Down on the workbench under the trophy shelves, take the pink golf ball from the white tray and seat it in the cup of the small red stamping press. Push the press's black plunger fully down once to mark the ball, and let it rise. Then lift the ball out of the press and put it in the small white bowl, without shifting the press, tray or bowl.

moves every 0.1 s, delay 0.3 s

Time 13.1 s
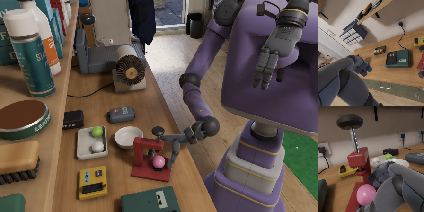C535 R504653391454561435414487549057t517504606i526577607m507577607e535630482 L568569383500600500552500586083t517511604i526408607m507408607e652525379

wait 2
R501497502
R505492507
R510486513
R512476519500499500500
R509467521500497499500e487497517
R500458518500494498500e479491517
R490451513500492497500e475486515
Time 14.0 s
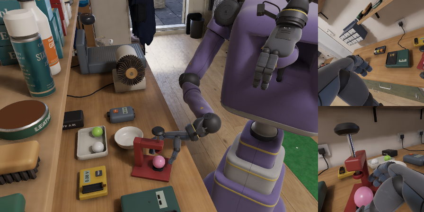C535 R507649395454561435414488549057t517504606i526577607m507577607e534631487 L568569383500600500552500586083t517511604i526408607m507408607e652525379

R486447509500490497500e474482512
R487447505499488497500e475480508
R494448495499487496500e479481498
R503452485500485495500e484482485
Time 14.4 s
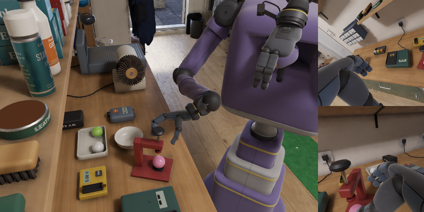C535 R504628402465563431408491538057t517504606i526577607m507577607e524626494 L568569383500600500552500586083t517511604i526408607m507408607e652525379

R513462474500486495500e493487475
R519475468500488496500e501491469
R519485471500491497500e504494473
R515492480500494498500
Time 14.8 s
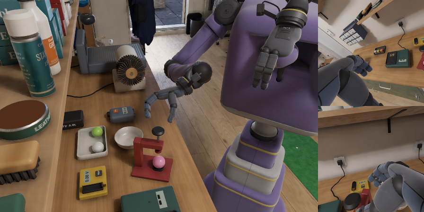C535 R504610398482564426402496521057t517504606i526577607m507577607e517618489 L568569384500600500551500586083t517511604i526408607m507408607e652525379

R509497491499497499500
R503498498
R501499501
hold
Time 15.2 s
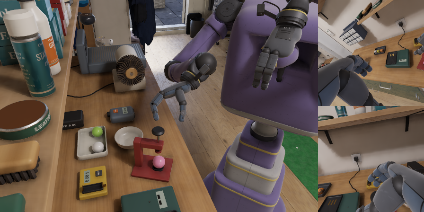C535 R511605387493565424400500509057t517504606i526577607m507577607e519617481 L568569383500600500552500586083t517511604i526408607m507408607e652525379

hold
hold
R501499501
hold
R501499501
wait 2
R500508501
R498517500
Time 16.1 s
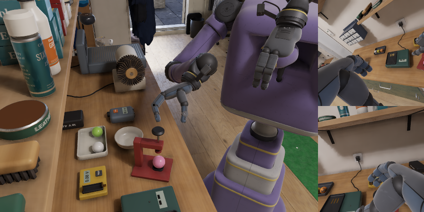C535 R511605387493564424400500509057t517504606i526577607m507577607e519617481 L568569383500600500551500586083t517511604i526408607m507408607e652525379

R498521500
R499520500
R500518500
R501515501e501503505
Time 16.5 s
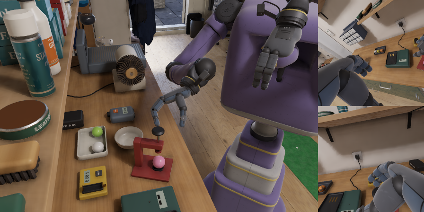C535 R510612387493564424400500509057t517504606i526577607m507577607e520619484 L568569383500600500552500586083t517511604i526408607m507408607e652525379

R502515501e500502505
R501516501m500499500
R501515501
R501514501501500500500
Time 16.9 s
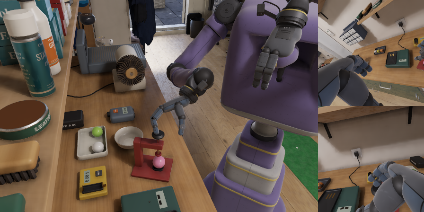C535 R510619387493564424400500509058t517504606i526577607m507577607e521621486 L568569384500600500552500586083t517511604i526408607m507408607e652525379

R502513501
hold
hold
hold
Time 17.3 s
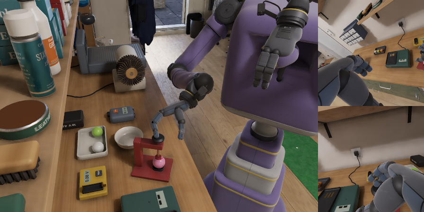C535 R510621387492563423400497509057t517504606i526577606m507577606e521622488 L568568384500600500552501586083t517511604i526408607m507408607e652525379

R501502501
R501491501
R500478501
R502470501e494490489
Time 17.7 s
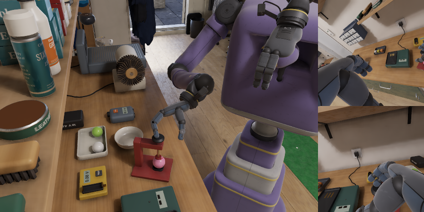C535 R510621387492564424400497509058t517504606i526577606m507577606e521622487 L568569383500600500552500586083t517511604i526408607m507408607e652525379

R504472505500501499500e494491491
R506477511500502500500e496495496
R512487525500505501500e500502505
R518498537500509503500e504508514
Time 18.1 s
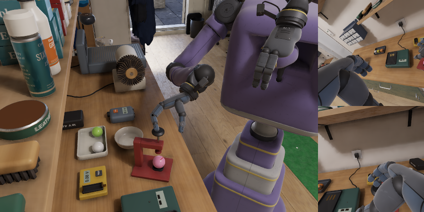C535 R511612388492565424400499509057t517504606i526577607m507577607e519619484 L568569383500600500552500586083t517511604i526408607m507408607e652525379

R517515538500513504500e509513517
R511530529500515505500e513516516
R502543513500515505500e516517510
R495549499500513505500e517515503
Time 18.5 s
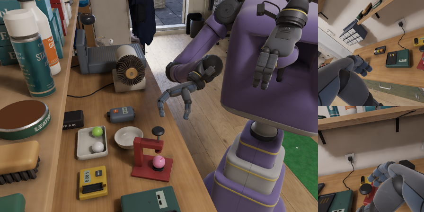C535 R516611401481564426402496522057t517504606i526577607m507577607e521622489 L568568384500600500552500586083t517511604i526408607m507408607e652525379

R491551491500512504500e517512496
R489549489500511504500e517510491
R488543487500509503500e515507487
R488537486500506502500e512504485
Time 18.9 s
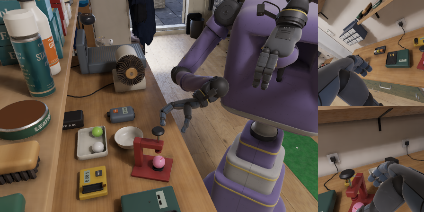C535 R513632402462562431409490541057t517504606i526577607m507577607e528628491 L568569383500600500552500586083t517511604i526408607m507408607e652525379

R488526485500503501500
R489518485
R491512487
R494509490
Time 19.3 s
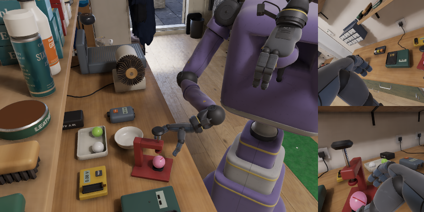C535 R507649395453560435414487550057t517504606i526577607m507577607e533630486 L568569383500600500552500586083t517511604i526408607m507408607e652525379

R497503495
hold
hold
Rt500505500i500494500m500494500
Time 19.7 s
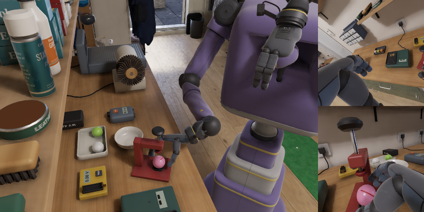C535 R504653391454560435414487550057t517504606i526577607m507577607e535630482 L568569383500600500552500586083t517511604i526408607m507408607e652525379

Rt500511500i500488500m500488500
Rt500511500i500488500m500488500
Rt500510500i500493500m500493500
Rt500504500i500495500m500495500
Rt500501499i500497499m500499499
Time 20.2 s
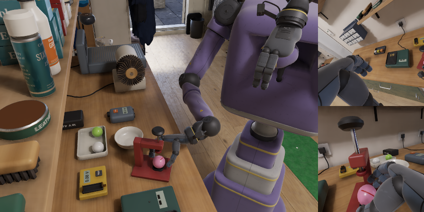C535 R504653391454561435414487550039t517512606i526567607m507567607e534630482 L568569383500600500552500586083t517511604i526408607m507408607e652525379

Rt500507499i500494498m500497499
Rt500513498i500491498m500496499
R501498501t500514498i500491498m500496499
R502491503t500516497i500489497m500494499
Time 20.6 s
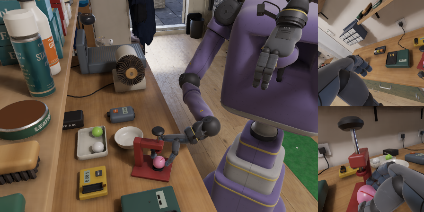C535 R504653391454561435414487549036t517512606i526564607m507565607e534630482 L568569383500600500551500586083t517511604i526408607m507408607e652525379

R505483506i500488497m500493499
R511481517501500500500
R514484527503498499500e492501521
R504486529507495498500e483496525
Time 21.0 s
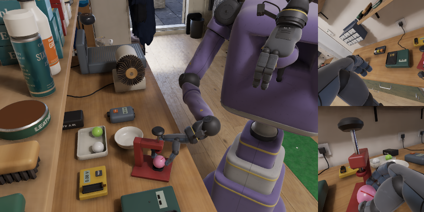C535 R505650392454561435414487549034t517514606i526564606m507564606e534630483 L568569383500600500551500586083t517511604i526408607m507408607e652525379

R491488525511492497500e478490524
R482490520513490496500e476487521
R479491516513490496500e477484518
R478491513513490496500e478482515
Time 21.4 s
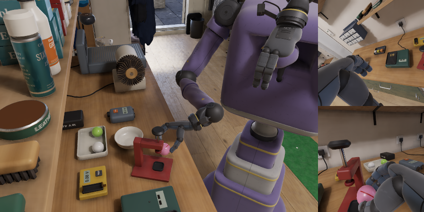C535 R507644402458566438411486544033t517514606i526563607m507563607e527628493 L568569384500600500552500586083t517511604i526408607m507408607e652525379

R477492512514490495500e479481513
R477493512514490495500e479481512
R477492512513490496500
R477492512513490496500
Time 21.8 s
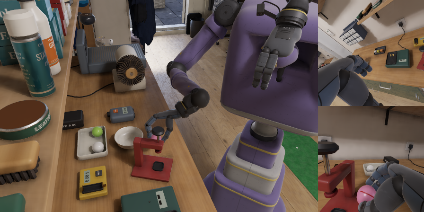C535 R498642409471580448405484527033t517514606i526563607m507563607e518621500 L568569383500600500551500586083t517511604i526408607m507408607e652525379

R477492512514490496500
R477492511514490495500
R477493511513490495500
R479493511512490496500
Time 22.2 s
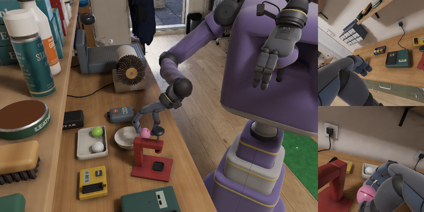C535 R488640414483591463401486509033t517514606i526563607m507563607e510613505 L568569384500600500552500586083t517511604i526408607m507408607e652525379

R481493511511491497500
R486494508509493497500
R490495505506495498500
R496497503503498499500
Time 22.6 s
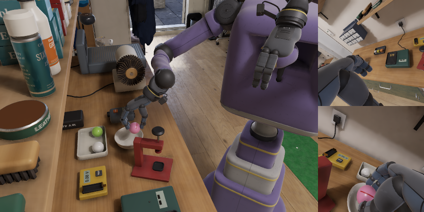C535 R478638419494598480401492491033t517514606i526563607m507563607e505605507 L568569384500600500552500586083t517511604i526408607m507408607e652525379

hold
hold
hold
hold
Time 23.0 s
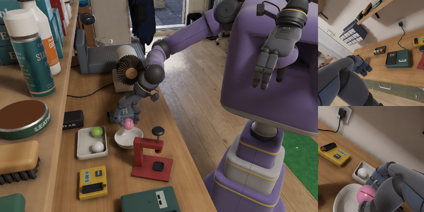C535 R474637421497599488401495485033t517514606i526563607m507563607e504604507 L568569384500600500552500586083t517511604i526408607m507408607e652525379

hold
R502499500
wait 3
R501507500
R501517500e502503499
R501524500
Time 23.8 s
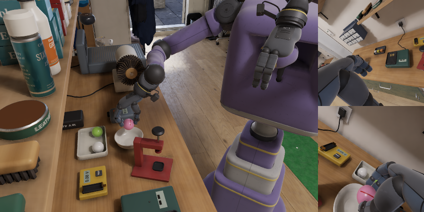C535 R474638421497599487401495485033t517514606i526563607m507563607e504604507 L568569384500600500552500586083t517511604i526408607m507408607e652525379

R500526500
R502524500
R502518501
R501512501
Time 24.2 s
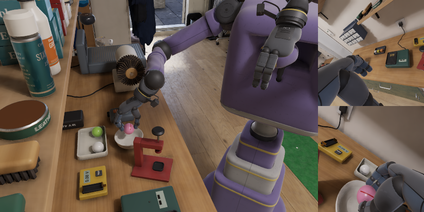C535 R473646421497599487401495485033t517514606i526563607m507563607e506606507 L568569384500600500551500586083t517511604i526408607m507408607e652525379

R501508501
R502504501
hold
R502499500
